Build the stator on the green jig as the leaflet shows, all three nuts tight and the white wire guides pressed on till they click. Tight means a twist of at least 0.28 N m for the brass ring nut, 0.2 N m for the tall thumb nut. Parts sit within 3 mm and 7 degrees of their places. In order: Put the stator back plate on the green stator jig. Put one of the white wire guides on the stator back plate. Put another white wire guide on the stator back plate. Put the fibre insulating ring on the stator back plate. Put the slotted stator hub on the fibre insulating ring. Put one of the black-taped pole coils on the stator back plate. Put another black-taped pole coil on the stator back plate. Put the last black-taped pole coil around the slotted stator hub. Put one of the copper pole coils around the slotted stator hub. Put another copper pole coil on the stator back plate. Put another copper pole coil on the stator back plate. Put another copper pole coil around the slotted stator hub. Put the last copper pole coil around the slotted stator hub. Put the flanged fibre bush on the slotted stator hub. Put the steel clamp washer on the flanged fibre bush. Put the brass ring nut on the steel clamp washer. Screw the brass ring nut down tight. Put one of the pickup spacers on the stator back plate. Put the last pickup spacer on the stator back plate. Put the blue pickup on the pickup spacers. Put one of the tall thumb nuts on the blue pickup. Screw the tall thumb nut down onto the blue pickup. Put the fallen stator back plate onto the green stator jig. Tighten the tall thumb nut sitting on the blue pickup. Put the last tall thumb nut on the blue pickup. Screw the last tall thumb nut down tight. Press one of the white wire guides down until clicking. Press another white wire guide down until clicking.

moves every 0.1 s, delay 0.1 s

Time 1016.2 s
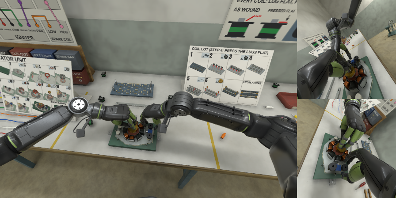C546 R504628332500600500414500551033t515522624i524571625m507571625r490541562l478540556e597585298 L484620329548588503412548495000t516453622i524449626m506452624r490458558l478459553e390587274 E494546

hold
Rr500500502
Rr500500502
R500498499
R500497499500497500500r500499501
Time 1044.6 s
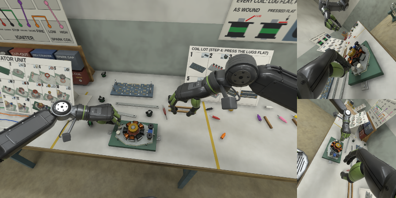C546 R532594325500600500406500535033t515523624i523571625m506571625r490541566l479539560e620561284 L465626337542588523410544498000t516453623i524449626m506453624r490458558l478459553e384586266 E494546

L500506499
L500504499
L500505499t500495498
L500506499t500495498
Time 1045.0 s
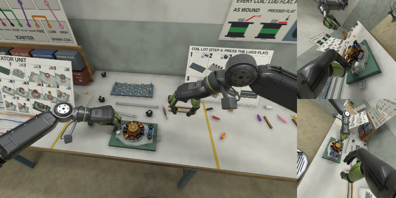C546 R532594326500600500406500535033t515523624i523571625m506571625r490541566l479539560e620561284 L465628338542588523410544498000t516453622i524449626m506452624r490458558l478459553e385588266 E494546

L500507499t500494498
L501507499i498507497
Ll500500499
R500499500 Lt500496498i498507497
Lt500496499i498506498
L501506499l501500500
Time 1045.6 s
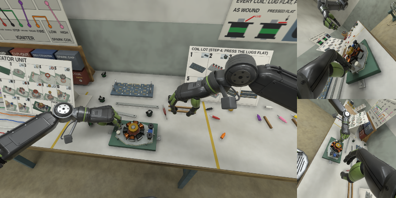C546 R532594326500600500406500535033t515523624i523571625m506571625r490541566l479539560e620561284 L465628338542587523410544498000t516452622i524449626m506452624r490458557l478459552e385588266 E494546

L501502499t500495498i498506497
L501497498t500497499i498506498
L501493497t500497499i498505498m500502499l500500501
L500490494t500497499r500500501
L498491488
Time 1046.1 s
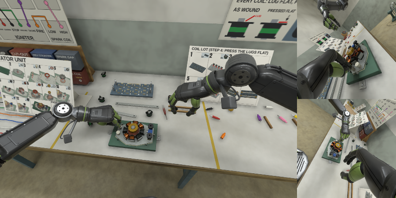C546 R532594326500600500406500535033t515523624i523571625m506571625r490541566l479539560e620561284 L465627337542588523410544498000t516453623i524449626m506452624r490458557l479459552e385587265 E494546

L498495484m500501499r500500501l501500501
L498500484r500500501
L499503488
L499506493
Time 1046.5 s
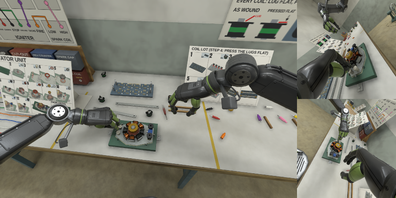C546 R532594326500600500406500535033t515523624i523571625m506571625r490541566l479539560e620561284 L464625331542588523410543498000t516454623i524449626m506452624r490458559l479459553e381586261 E494546

L500507497
L500506499e501500501
L500504499
L500506499t500496499
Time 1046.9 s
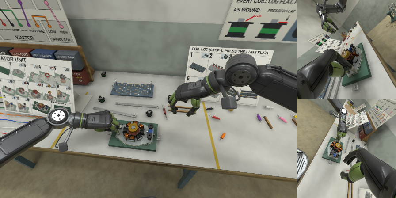C546 R532594326500600500406500535033t515523624i523571625m506571625r490541566l479539560e620561284 L464628330542588523410544498000t516453623i524449626m506452624r490458559l479459554e381586260 E494546

L500507499t500496499
Li498505498
Lr499500499
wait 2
L501502499
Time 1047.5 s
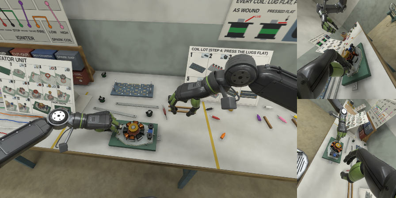C546 R532594326500600500406500535033t515523624i523571625m506571625r490541566l479539560e620561284 L464629330542588523410544498000t516452622i524449626m506451624r490458559l479459554e381586260 E494546

L501497499
L501492500
L500487499t500497499i498505498
L499486498500500501500r500500501
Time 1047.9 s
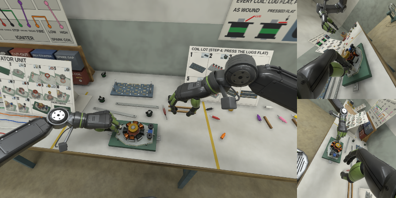C546 R532594326500600500406500535033t515523624i523571625m506571625r490541566l479539560e620561284 L464627330542588523410544498000t516453623i524449626m506452624r490458559l479459554e381586260 E494546

L498487499499500502500t500497499
L497485499497500503500
L496480499496500504500t500498499i499502499m500501499
L493473499496500506500t500505500i500496500m500494500r500501501l500501501
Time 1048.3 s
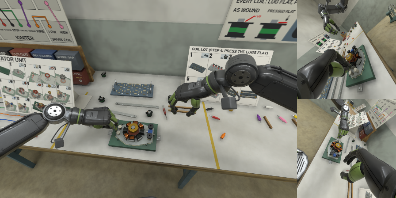C546 R532594326500600500406500535033t515523624i523571625m506571625r490541566l479539560e620561284 L463621330539590521409541497000t516453623i524449626m506452624r490458559l479459554e380582261 E494546

L489468498495500508500t499518502i502485502m501485502r500502503l500501502
L486468496494500508500t500522502i500480500m501480502r500501503l501502504e494476506
L482470495493500508500t499523501i500481500m500480501l501502503
L479471494493500508500i499487498m499487500r500500502l500501503
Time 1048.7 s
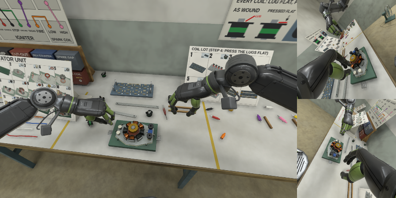C546 R532594326500600500406500535033t515523624i523571625m506571625r490541566l479539560e620561284 L458609329530595514405531494015t515468625i525438628m507438626r490460562l479461556e377573263 E494546

L477473494494500508500i500494499r500500502
L480479494495500506500i500498499m500498500r500500502
L484483495496500505500r500500502
L489488496497500504500l501499501
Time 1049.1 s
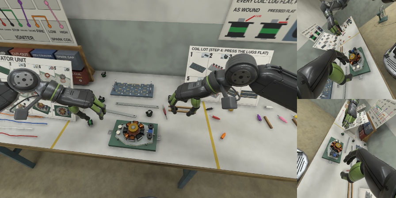C546 R532594326500600500406500535033t515523624i523571625m506571625r490541566l479539560e620561284 L449598326519598505402519491040t515481624i524426626m506426626r490460565l478462559e375566263 E494546

L493492497498500502500
L496496498
hold
hold
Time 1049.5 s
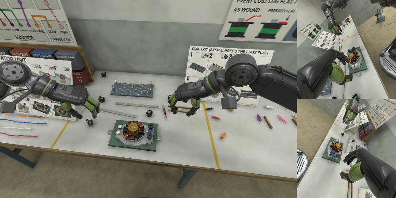C546 R532594326500600500406500535033t515523624i523571625m506571625r490541566l479539560e620561284 L445594325515599502402515491040t515481624i524426626m506426626r490460566l479461560e375564263 E494546

hold
hold
hold
hold
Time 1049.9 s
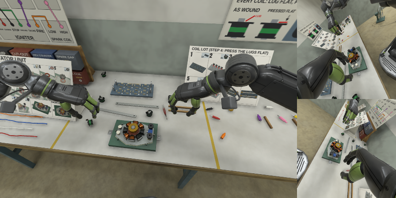C546 R532594326500600500406500535033t515523624i523571625m506571625r490541566l479539560e620561284 L445594325515599502402515491040t515481624i524426626m506426626r490460566l479461560e375564263 E494546

hold
hold
hold
hold
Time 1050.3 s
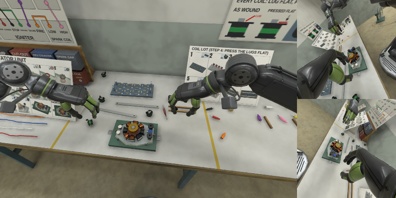C546 R532594326500600500406500535033t515523624i523571625m506571625r490541566l479539560e620561284 L445594325515599502402515491040t515481624i524426626m506426626r490460566l479461560e375564263 E494546

done
